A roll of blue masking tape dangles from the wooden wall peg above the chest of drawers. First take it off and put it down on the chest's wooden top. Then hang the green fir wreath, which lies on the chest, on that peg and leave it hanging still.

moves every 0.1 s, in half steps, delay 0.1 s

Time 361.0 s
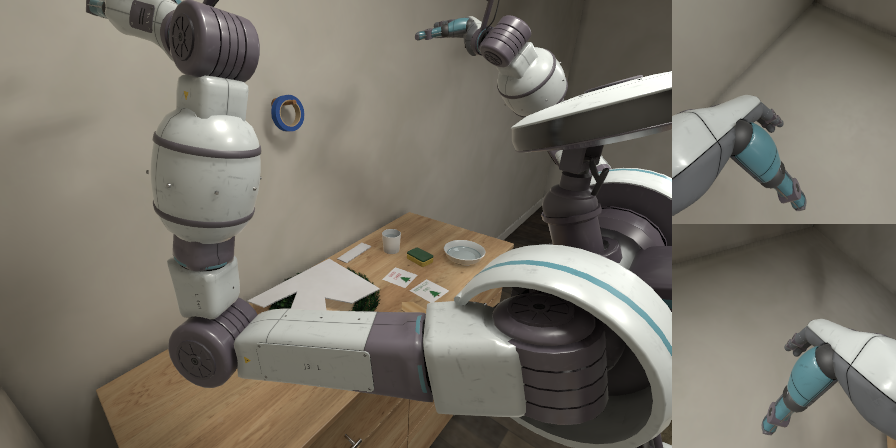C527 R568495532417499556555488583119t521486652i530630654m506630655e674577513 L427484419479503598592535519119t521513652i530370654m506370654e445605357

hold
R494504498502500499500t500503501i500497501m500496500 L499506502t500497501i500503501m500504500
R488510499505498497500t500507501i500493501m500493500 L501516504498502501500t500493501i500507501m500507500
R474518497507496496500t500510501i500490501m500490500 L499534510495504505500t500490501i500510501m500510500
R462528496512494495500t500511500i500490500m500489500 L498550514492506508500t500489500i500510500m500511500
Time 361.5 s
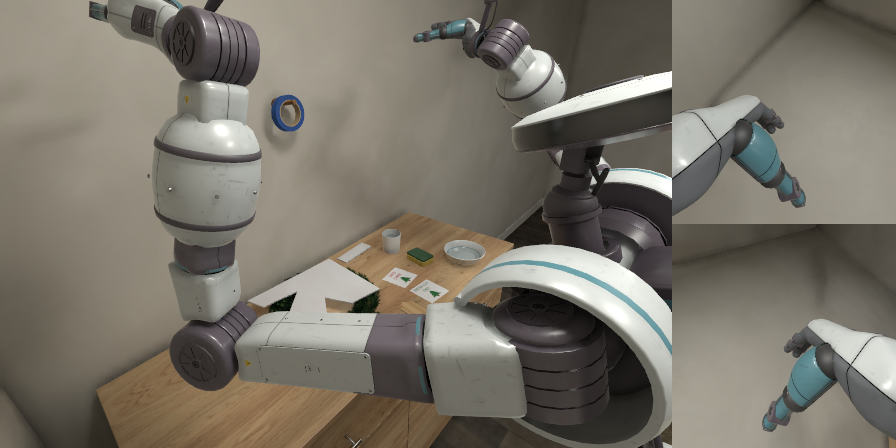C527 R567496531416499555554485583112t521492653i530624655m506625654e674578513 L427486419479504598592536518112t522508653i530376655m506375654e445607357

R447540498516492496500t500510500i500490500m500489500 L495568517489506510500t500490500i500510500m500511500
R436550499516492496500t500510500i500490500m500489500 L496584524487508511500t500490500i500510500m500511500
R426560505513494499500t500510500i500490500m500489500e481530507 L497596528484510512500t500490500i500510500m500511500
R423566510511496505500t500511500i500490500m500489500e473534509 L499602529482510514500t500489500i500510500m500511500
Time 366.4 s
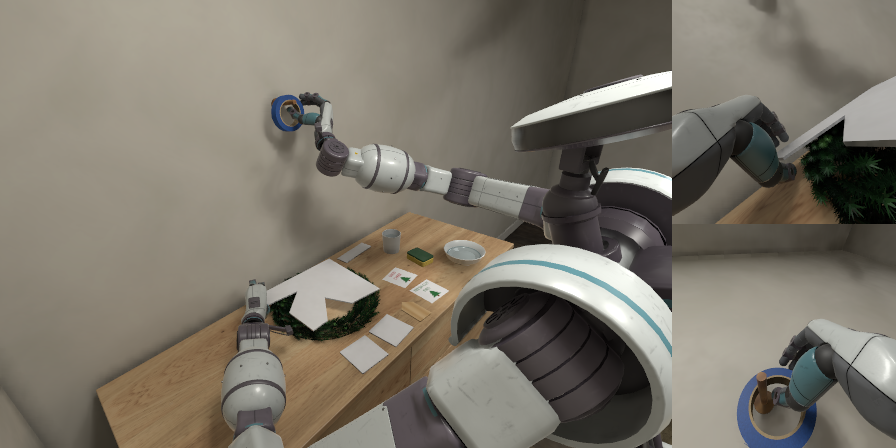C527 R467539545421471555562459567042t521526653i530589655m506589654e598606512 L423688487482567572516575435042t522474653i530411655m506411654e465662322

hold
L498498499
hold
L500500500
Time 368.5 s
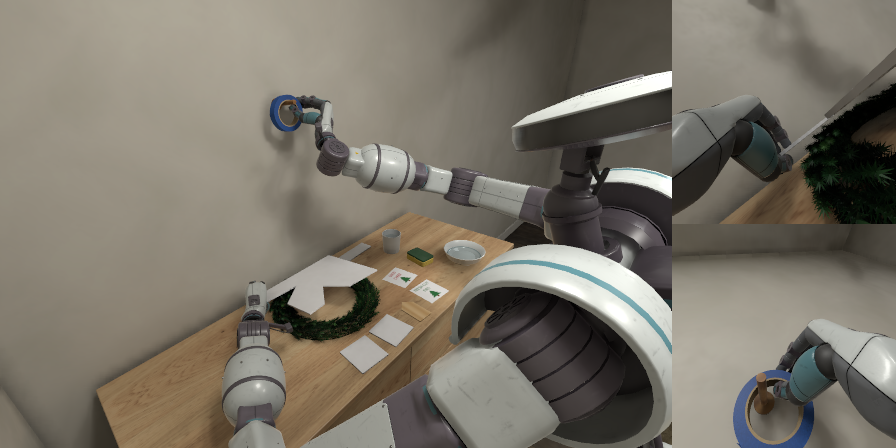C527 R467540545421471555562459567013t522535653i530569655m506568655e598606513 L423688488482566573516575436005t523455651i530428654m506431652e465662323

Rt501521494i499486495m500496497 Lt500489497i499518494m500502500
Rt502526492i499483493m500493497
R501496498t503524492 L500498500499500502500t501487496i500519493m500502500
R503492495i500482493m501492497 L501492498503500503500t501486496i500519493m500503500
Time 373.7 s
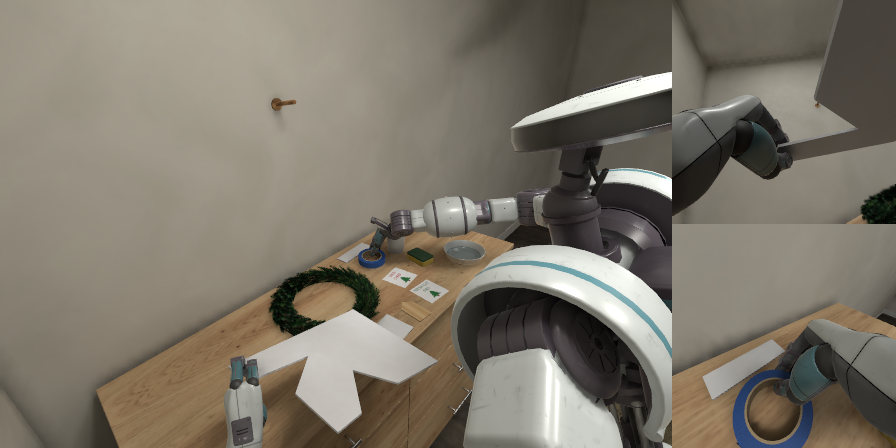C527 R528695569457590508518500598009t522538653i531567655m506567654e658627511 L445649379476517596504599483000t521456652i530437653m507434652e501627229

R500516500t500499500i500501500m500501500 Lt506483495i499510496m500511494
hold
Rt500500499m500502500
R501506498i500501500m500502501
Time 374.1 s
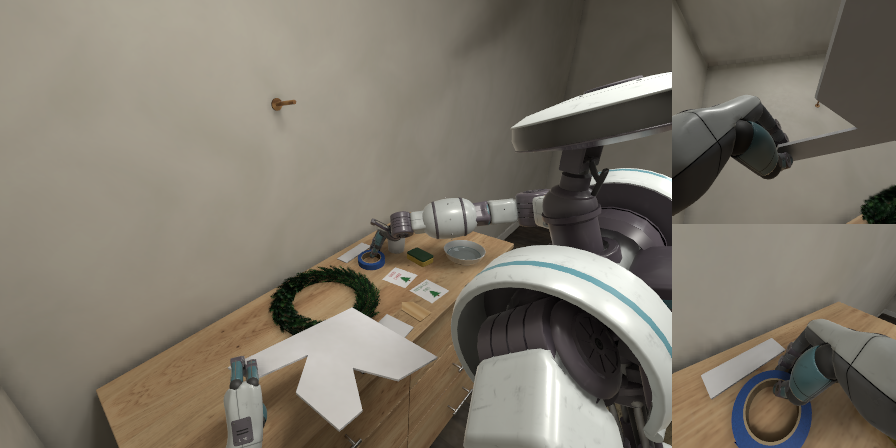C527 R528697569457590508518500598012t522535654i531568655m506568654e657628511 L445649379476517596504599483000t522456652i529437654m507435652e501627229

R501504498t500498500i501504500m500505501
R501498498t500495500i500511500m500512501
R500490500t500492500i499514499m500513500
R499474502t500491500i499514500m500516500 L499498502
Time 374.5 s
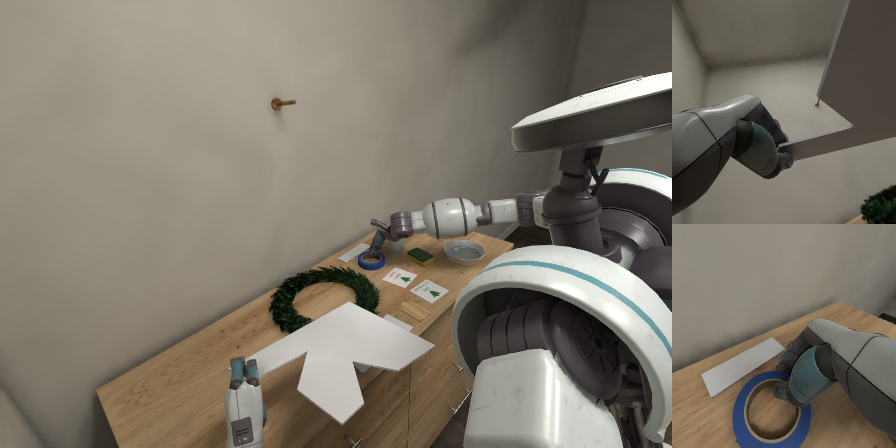C527 R528697569457590508518500598018t522533653i532573655m506571653e658628511 L445649379476517596504598483000t522456652i529437654m507435652e501627229

R500460500t500491500i499512500m500518500
R500448500t500491500i499511500m500513501e507474506
R500438500t500490500i499510500m500510501e506470508
R498426499t500489500i500511500m500508501e506470508
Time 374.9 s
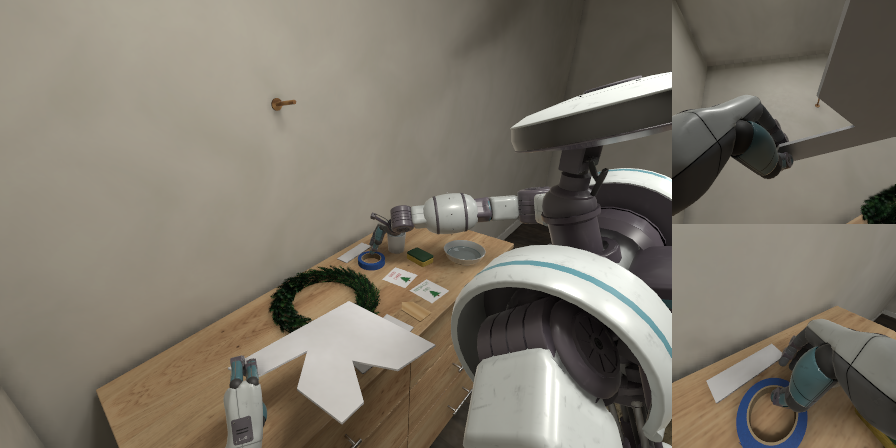C527 R528689569457590508519500598048t522523653i530590655m506593654e659625512 L445649379476517596504598483000t522456652i529437654m507435652e501627229

R495428495500498500500t500489500i500511500m500509500e507474506
R485432488501494502500t500489500i500511500m500510500
R476446481501490502500t500489500i500511500m500511500
R462460471503486505500t500488500i500511500m500511500
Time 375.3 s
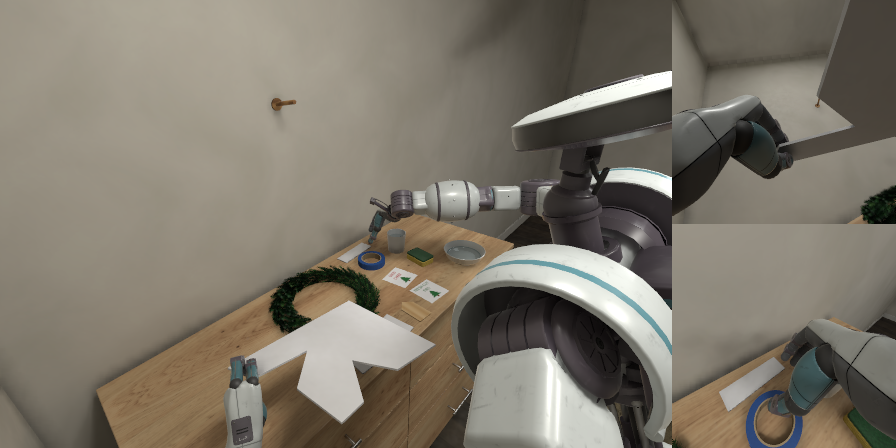C527 R527674568456589508517499599074t522509653i530604655m506604655e660619513 L445649379476517596504599483000t522456652i529437654m507435652e501627229

R451472466504484507500t500488500i500511500m500511500 L500500500
R439492457504480507500t500489500i500510500m500511500e479506503
R431500448506478508500t500492500i500509500m500509500e472510503
R427502447506478508500e468516502
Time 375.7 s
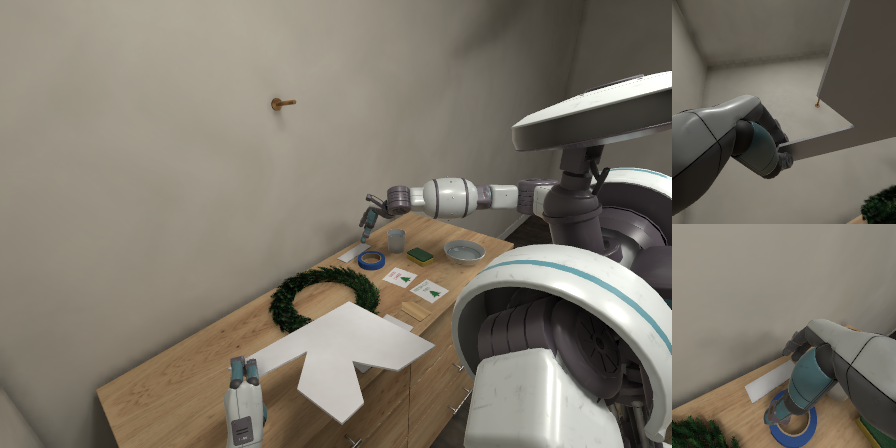C527 R516668560451587505505497600104t521494654i530618655m506618655e656619514 L445649379476517596504599483000t522456652i529437654m507435652e501627229

R425502449504480507500t500500499e460518502
R426500451502484507500t500502500e454516502
R424498451503486505500t500502500e448516501
R422496450501488502500e440514500
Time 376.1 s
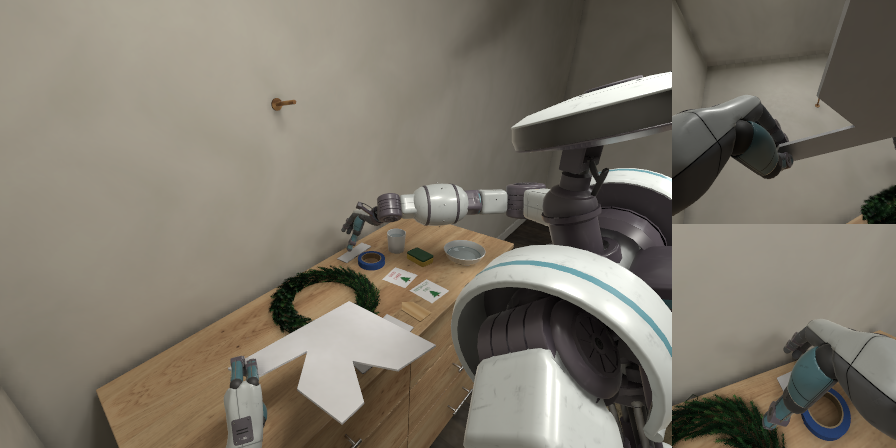C527 R500668548447585500490493599111t522492653i530624655m506623655e648622514 L445649379476517596504598483000t522456652i529437654m507435652e501627229

R422494452501488502500e436512499
R426500458501490502500e439514496
R435508464501492502500e443514495 Lt504483494m500509494
R444516469501494502500
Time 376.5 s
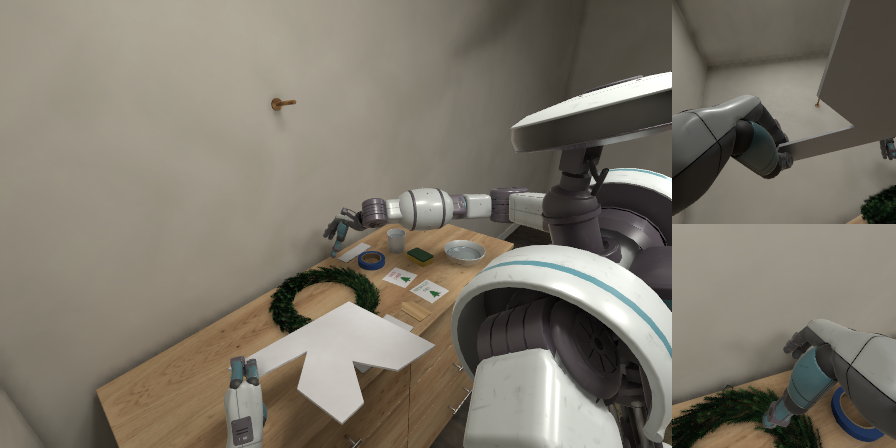C527 R483667538446584497482492598111t522492653i530624655m506623655e634625514 L445649379476517596504598483000t522456652i529437654m507435652e501627229

R457524476500496500500
R469526485500498500500
R479526492
R489524495
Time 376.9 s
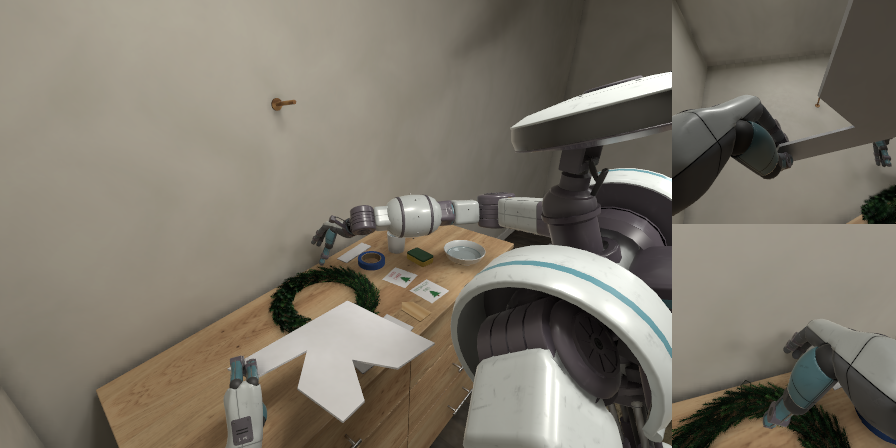C527 R473671533446584495478492597111t522492653i530624655m506623655e625629512 L445649379476517596504598483000t522456652i529437654m507435651e501627229

R496514499
hold
R500502500
R500500500500498500500
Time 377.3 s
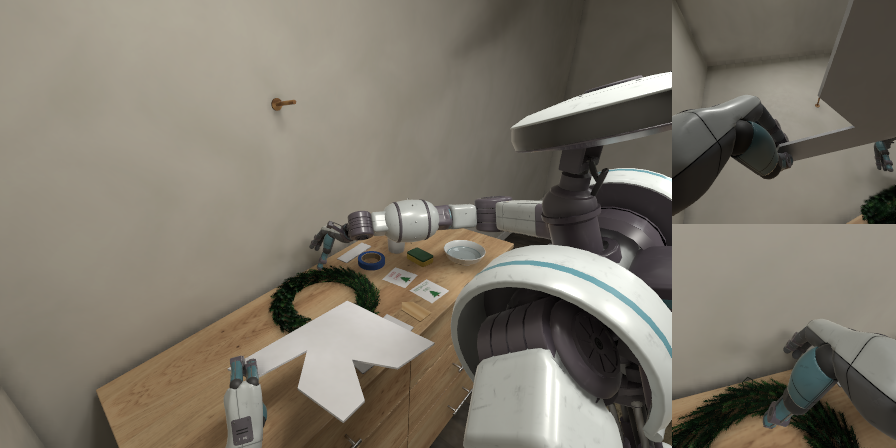C527 R472675532445584495478491597111t522492653i530624655m506623655e623631511 L445649379476517596504598483000t522456652i529437654m507435651e501627229

hold
hold
R494516498e494502498
R488534499e487510494
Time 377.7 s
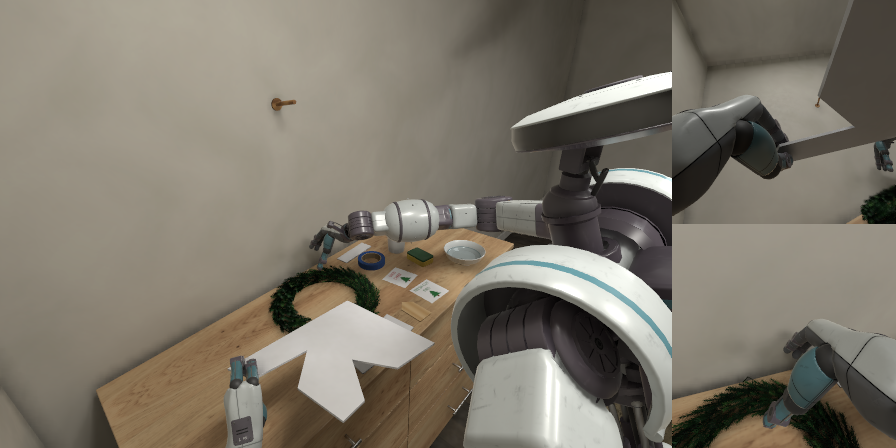C527 R472675532445584495477491597111t522492653i530624655m506623655e624631511 L445649379476517596504598483000t522456652i529437654m507435651e501627229

R482554497e480524489
R478566496e476532483
R478566496e476530483
R482550497e479524486
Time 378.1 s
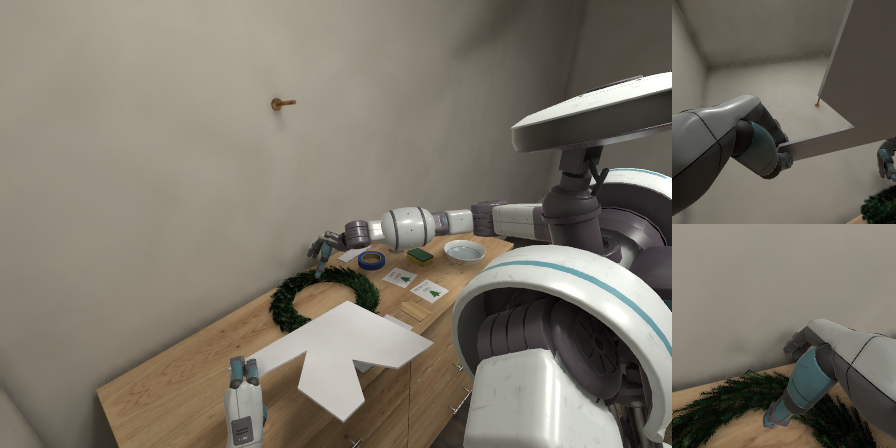C527 R468686531446584494477492597111t522492653i530624655m506623655e620635509 L445649379476517596504598483000t522456652i529437654m507435651e501627229

R490536499e488518491
R494522498e491512494
hold
R500502500 Lt503484495
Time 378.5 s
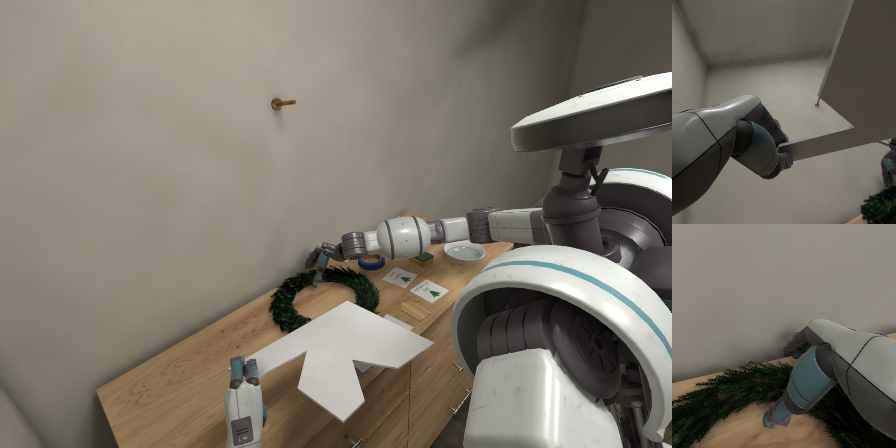C527 R465694531446584495477492597111t522492653i530624655m506623655e616639507 L445649379476517596504598483000t522456652i529437654m507435651e501627229

hold
hold
R500500500t500504500i500498500m500497500
Rt500506500i500496500m500495500
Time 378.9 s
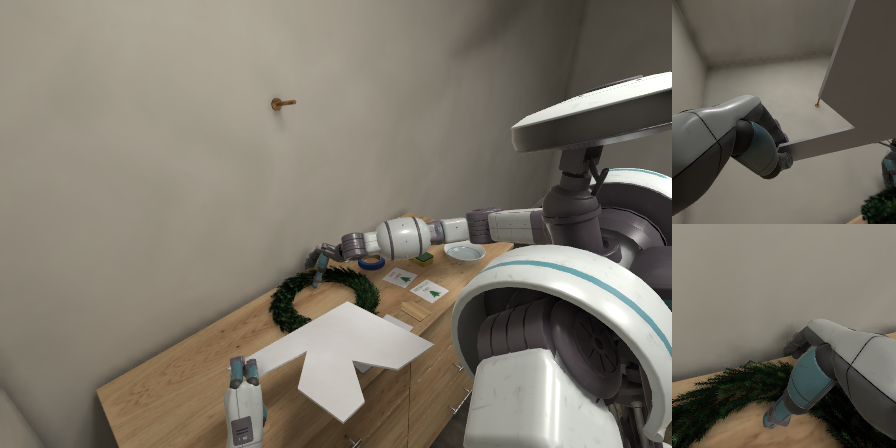C527 R465695531445584495477491597111t522492653i530624655m506623655e616639507 L445649379476517596504598483000t522456652i529437654m507435651e501627229

hold
Rt500505500i500497500m500495500
Rt500505500i500497500m500495500
Rt500505500i500497500m500495500
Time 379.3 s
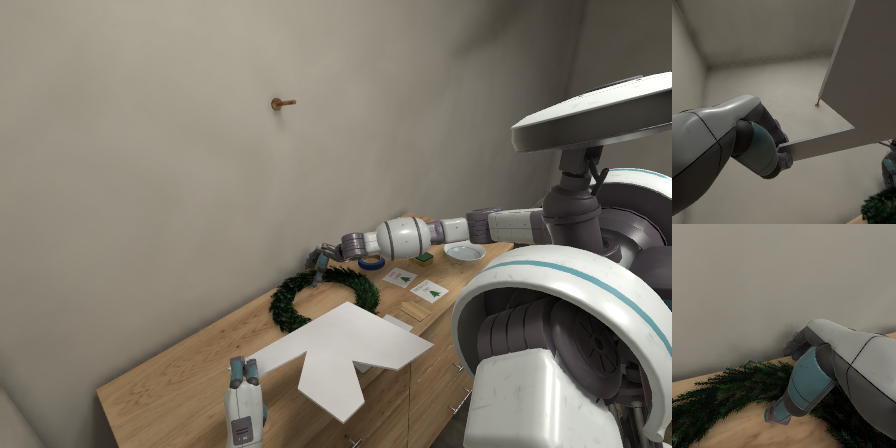C527 R465695531445584495477491597099t522499653i530619655m506618655e616639507 L445649379476517596504598483000t522456652i529437654m507435651e501627229

Rt500505500i500497500m500495500
Rt499500500i500497500m499500500
Rt500499500i500497500
Ri500497500
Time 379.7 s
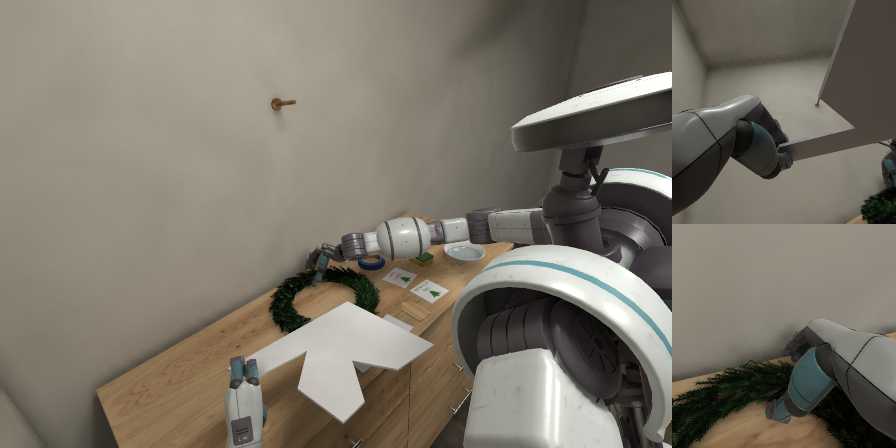C527 R465695531445584495477491597092t522502653i530615655m506614655e616639507 L445649379476517596504598483000t522456652i529437654m507435651e501627229

Ri500497500
Ri500497500m501500500
Ri500497500
Ri500497500
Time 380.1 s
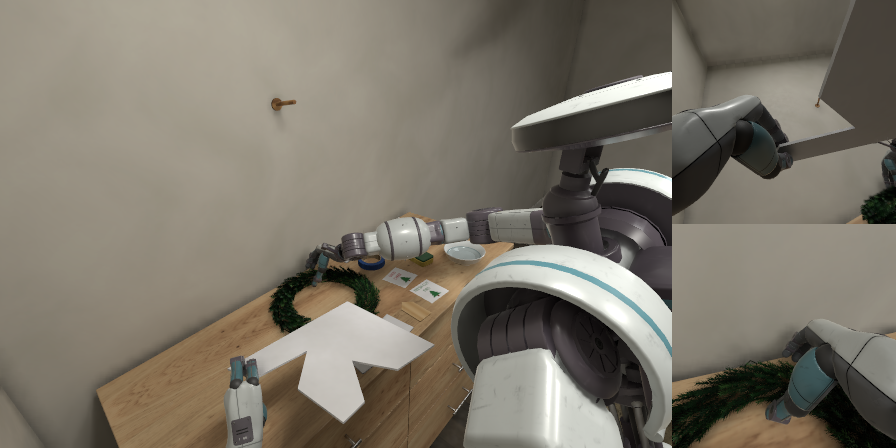C527 R465695531445584495477491597091t522501653i530611655m505614655e616639507 L445649379476517596504598483000t522456652i529437654m507435651e501627229

Ri500497500
Ri500497500
Rt500506501i500499500m500498500
Rt500519501i500491500m500494500
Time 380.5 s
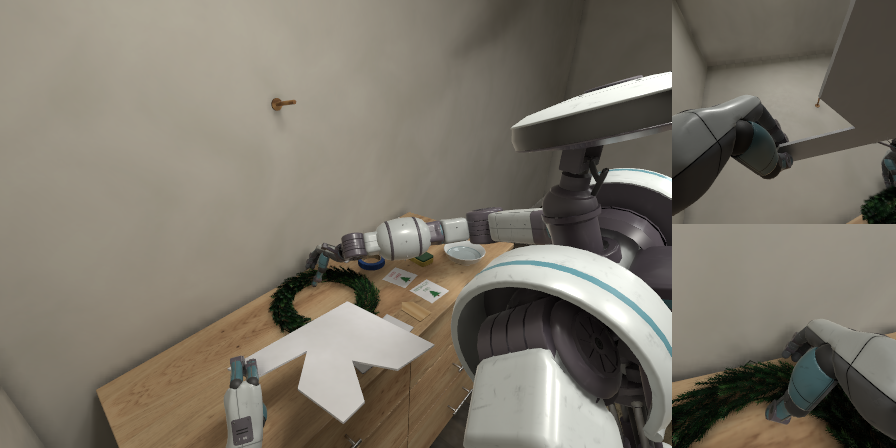C527 R465695531445584495477491597090t522501653i530609655m506614655e616639507 L445649379476517596504598483000t522456652i529437654m507435651e501627229

Rt501530499i500483499m500490499
Rt501532498i500480499m500489499
R500496500t502532498i499480499m500488499
R501488498i499479499m500487499
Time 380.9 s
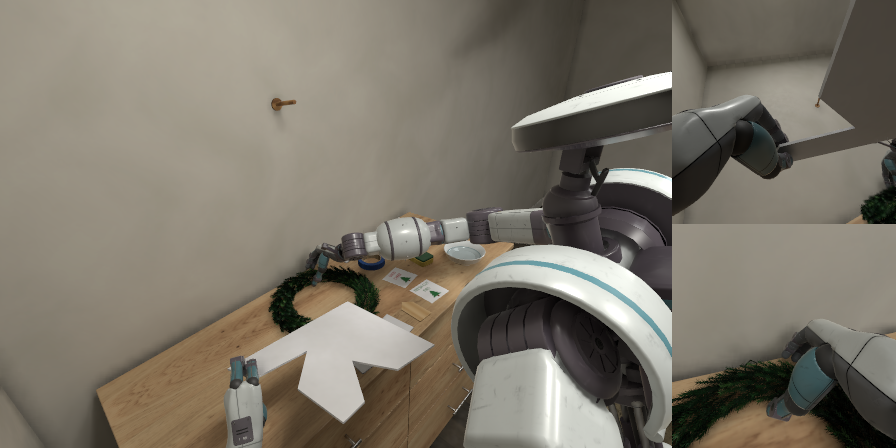C527 R465695531445584495477491597085t521505654i530608655m506614655e616639507 L445649379476517596504598483000t522456652i529437654m507435651e501627229

R503472497
R505456495
R508438494501500502500e513474514
R512422493504498507500t503532497m500488499e523470516
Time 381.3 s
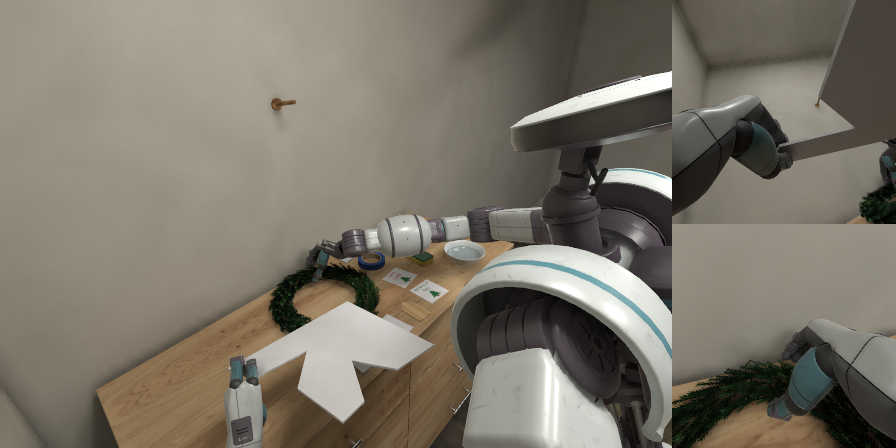C527 R466689531445584495477491597082t520506654i530606655m506612655e618638508 L444649379476517596504599483000t522456652i529437654m507435651e501627229

R516412494510496511500t503531497i500481498m500488499e533474515
R518406494515494514500t503530496i500480497m500487498e540478513
R520400495518492519500t502530496i500480497m501485498e547482510
R524396496520490524500t502531495i499480497m501485498e553484510
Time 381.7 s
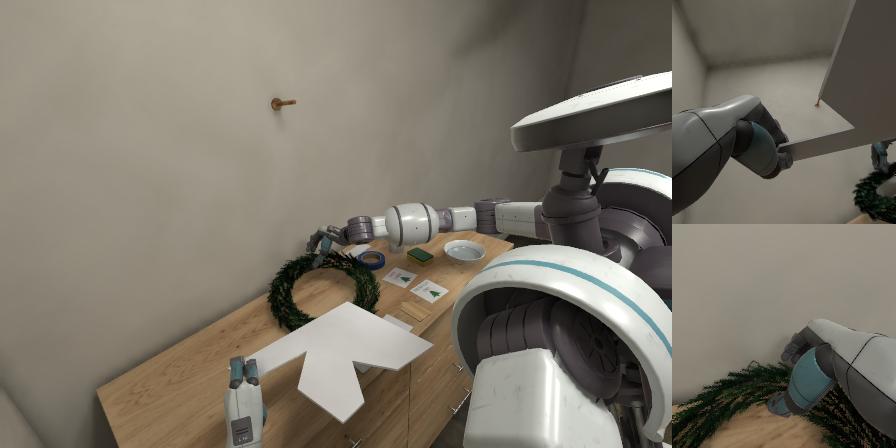C527 R468671529439579499476482595074t522511654i530601655m505609655e624632511 L444649379476517596504599483000t522456652i529437654m507435651e501627229

R525396498522488527500e556486509
R523394498522488527500e552488506
R523392498520488526500e549490503
R523394498520490526500e545492502
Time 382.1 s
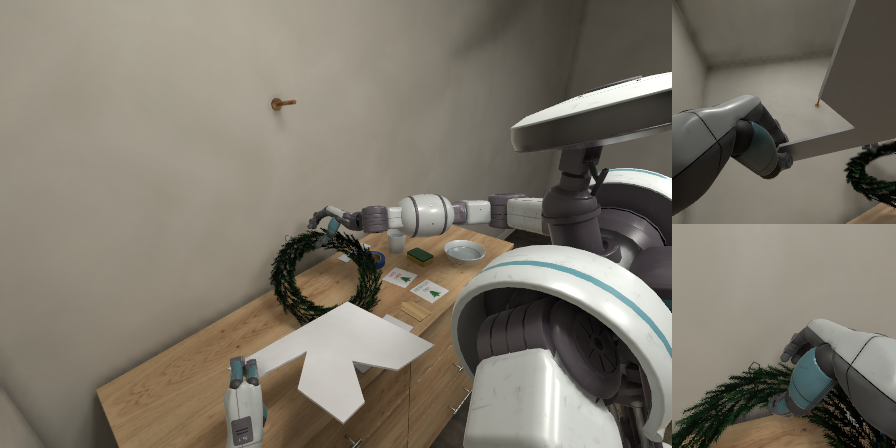C527 R473647529425566506474462589071t520512653i530598654m505608655e636629513 L445649379476517596504599483000t522456652i529437654m507435651e501627229

R523396498520490526500e542494499
R523396498520490526500t505530496i499486498m501485498e536496497
R523394498522490527500e530500498 L498500506
R523398498522494527500e524508496 L498504516498500499500
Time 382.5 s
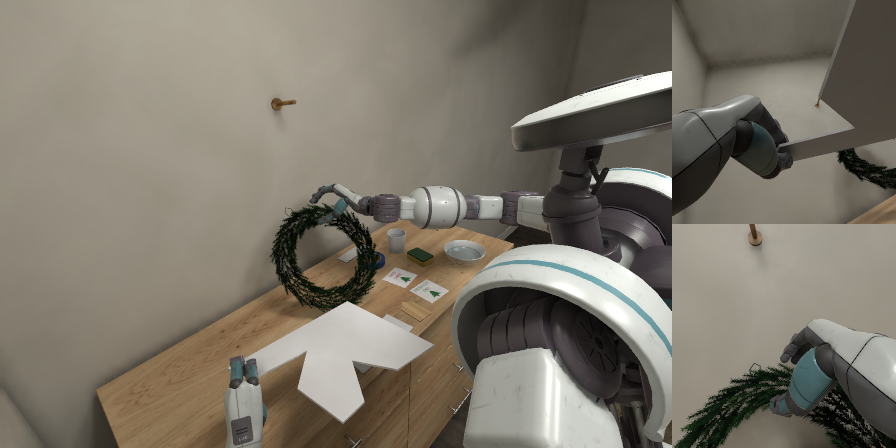C527 R477623529413549510477443579070t519513653i530597654m505608655e644628512 L445649379476517596504599483000t522456652i529437654m507435651e501627229

R522398495519498528500e514516493 L493508535
R522396494519502530500e505520491 L487510555498502499500
R520408493518504527500t506531496e498524491 L486514567496502499500
R519416493516506525500e490524491 L485512571496500499500
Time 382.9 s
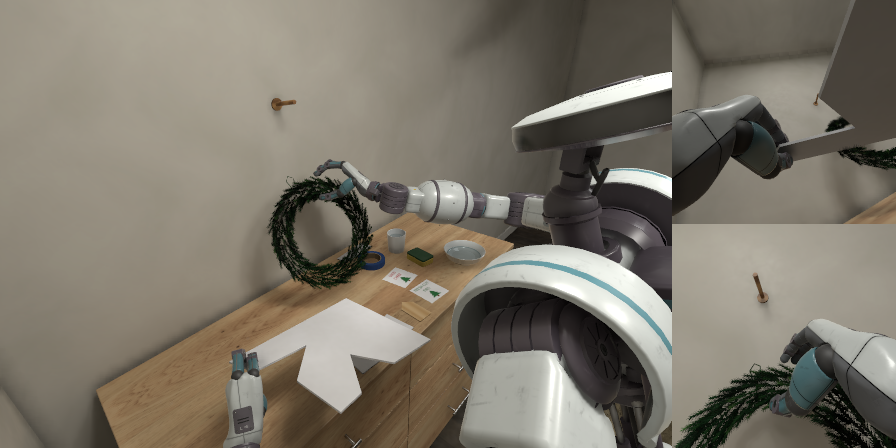C527 R482600528405529515488427567069t519512653i530596654m506608655e648630511 L443650387477518596504598482000t522456652i529437654m507435651e496630233

R519424493514506524500e486524492 L487514571496500499500e491574549
R519418493516506525500e482524491 L485514579496502499500e505598559
R520410493518508527500e475526491 L483518589495502497500t503483495m500508496e497594572
R521402491519510530500e467524491 L481518596
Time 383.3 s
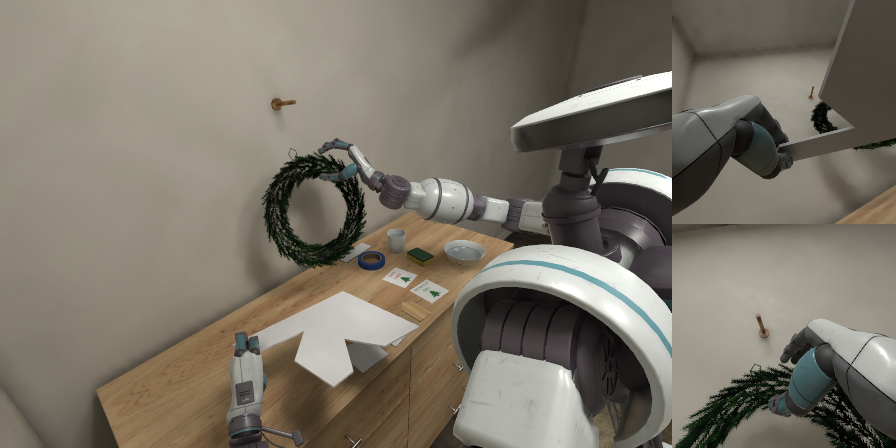C527 R486581527403509522505418557069t521512653i530596654m506608655e646634510 L440654403478520595504598480000t522456652i529437654m507435651e492646245

R520402493519510530500e460522494 L479520600494500498500
R520398493518508532500e456520494 L479520602494502498500
R520398493518508532500e452514495 L479520600494502498500
R515398498518508527500e447502498 L479518600494500498500
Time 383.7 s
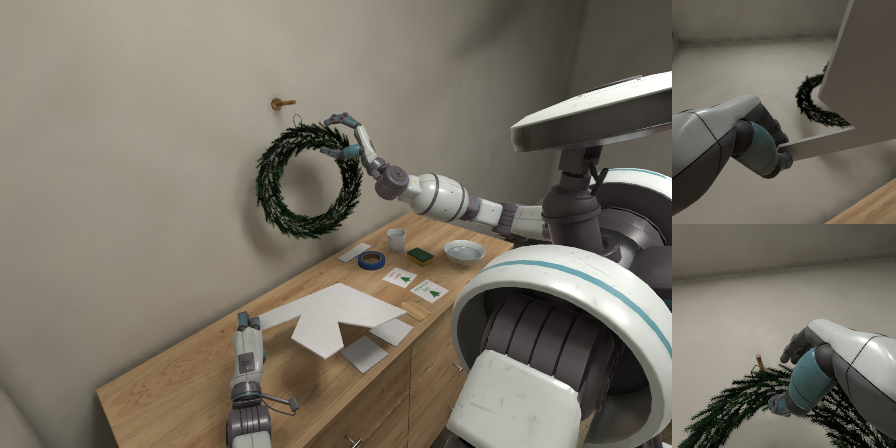C527 R491556526406482528530414542069t521513653i530595654m505608655e636638509 L435659428479524595505597476000t521456653i529437654m506435652e484662268

R507402504515508523500e443492503 L481520601494500498500
R495404511511504520500e442478507 L481520603494502498500
R484406521507502514500e441466511 L479520602494502498500
R479414523504502509500e447460511 L479518602494500498500
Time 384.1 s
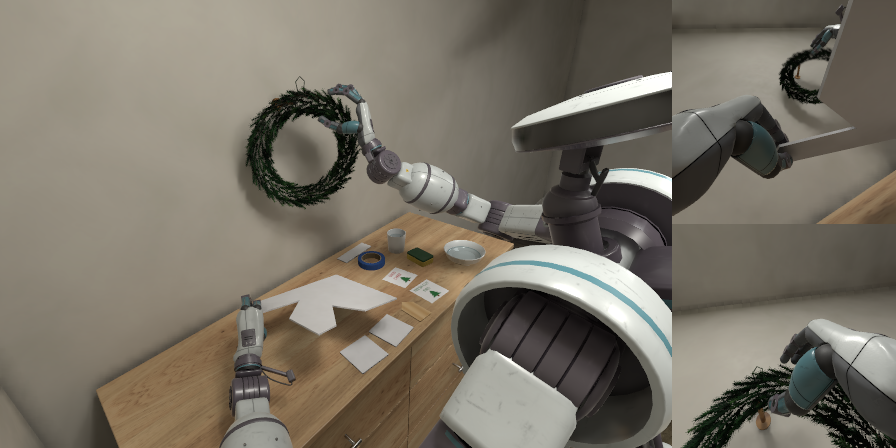C527 R492537527411466530543416532068t522513653i530595654m505608655e627636510 L431663447480527594505596473000t521456653i529437654m506435652e479667283

R479432525t504534494i499486498m500481497e456464509 L481522603495500497500
R483450518500500500500t500519495i500485497m500487499e467472506 L481518603494502498500
R488468513t499513496i500486497m500489499e480482505 L479520600494502498500
R494484507t496484505i501507503m500504502e489490503 L484514574494500498500
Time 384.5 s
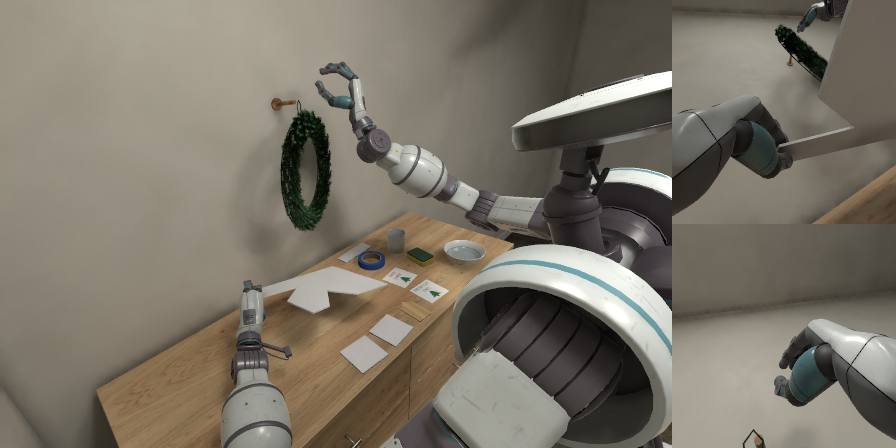C527 R488520532412463530545416530011t525549647i529575651m506586652e617627512 L426667472482531593505595469000t521457653i529437653m506434652e472668310

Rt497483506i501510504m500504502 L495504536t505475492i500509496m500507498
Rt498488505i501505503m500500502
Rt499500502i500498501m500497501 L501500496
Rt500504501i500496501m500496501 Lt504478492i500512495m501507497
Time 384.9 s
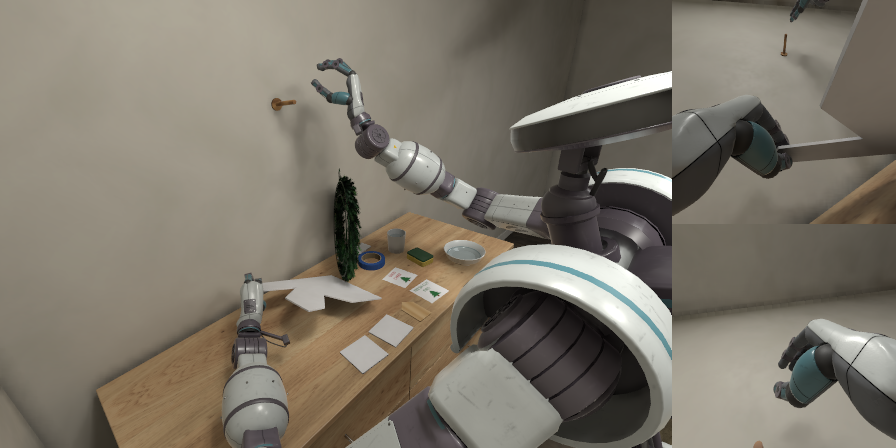C527 R487519533412463530546416530029t522536652i530582654m506588654e616626512 L425669479482533593506594468001t520457653i529439653m505433654e471668315

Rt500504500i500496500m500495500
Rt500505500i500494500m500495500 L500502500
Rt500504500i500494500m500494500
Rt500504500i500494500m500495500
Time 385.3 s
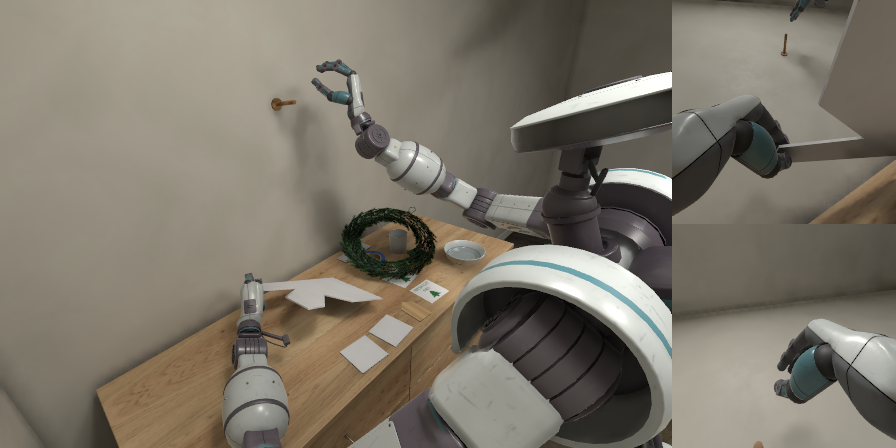C527 R487519533412463530546416531018t522540653i530576655m506582655e616626512 L425669479482533593506594468000t519456653i529438653m506433654e471669314

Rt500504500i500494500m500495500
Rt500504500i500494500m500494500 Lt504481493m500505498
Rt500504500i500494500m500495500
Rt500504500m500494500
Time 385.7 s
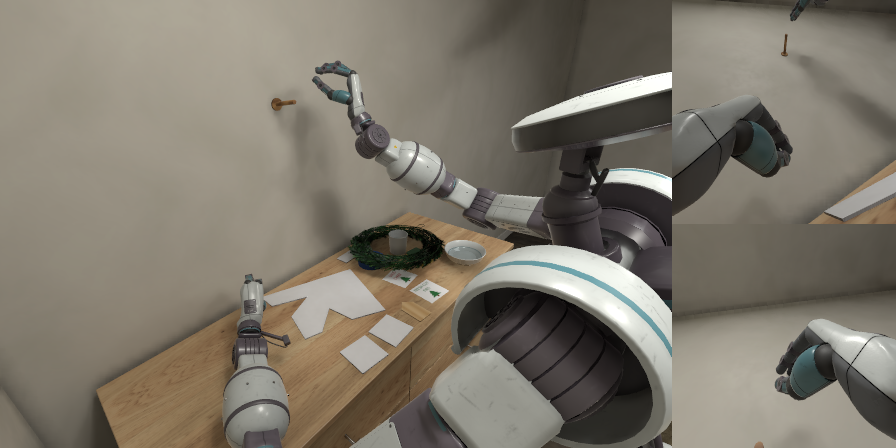C527 R487519532412463530546416530007t522545653i530569655m506576655e616626512 L425669479482533593506594468000t519450651i529439653m506438652e471669314

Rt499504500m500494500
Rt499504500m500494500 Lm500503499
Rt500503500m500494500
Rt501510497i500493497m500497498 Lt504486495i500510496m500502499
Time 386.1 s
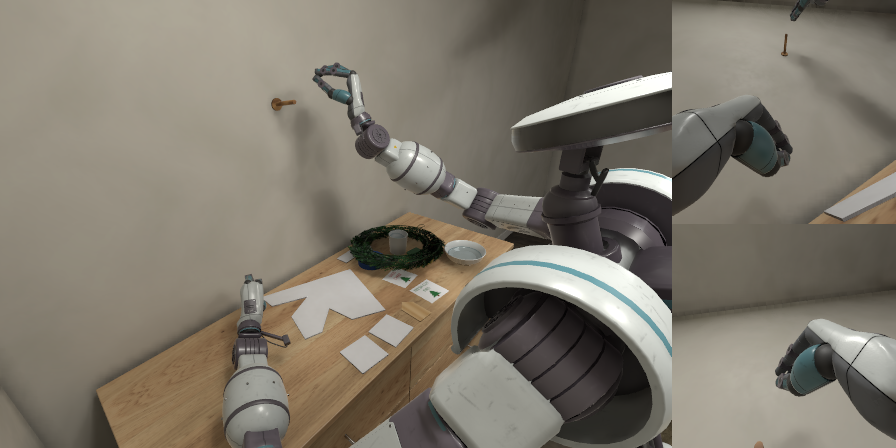C527 R487519532412463530546416530000t521549654i530566655m506568655e616626512 L425669479482533593506594468000t519450651i529439653m506438652e471669314

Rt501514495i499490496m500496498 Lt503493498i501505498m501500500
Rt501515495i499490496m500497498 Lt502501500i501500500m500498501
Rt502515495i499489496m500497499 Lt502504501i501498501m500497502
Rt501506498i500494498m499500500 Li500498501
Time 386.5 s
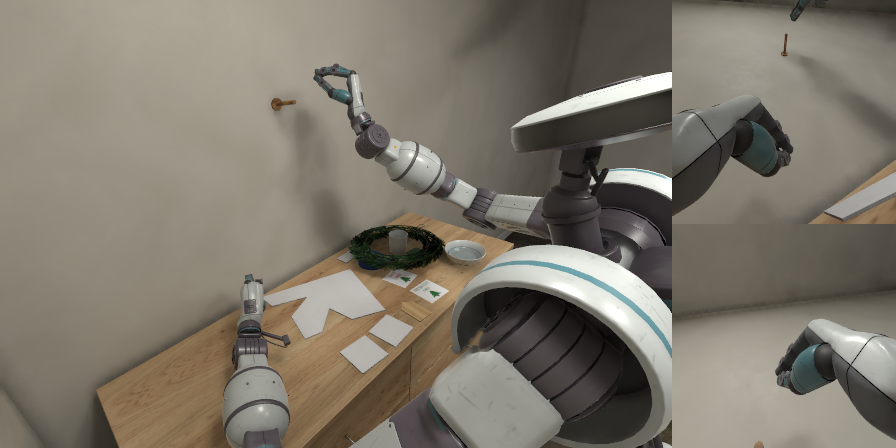C527 R487519533412463530546416530000t521553653i530565655m506564653e616626512 L425669479482533593506594468000t520451651i530439654m506438653e471669314

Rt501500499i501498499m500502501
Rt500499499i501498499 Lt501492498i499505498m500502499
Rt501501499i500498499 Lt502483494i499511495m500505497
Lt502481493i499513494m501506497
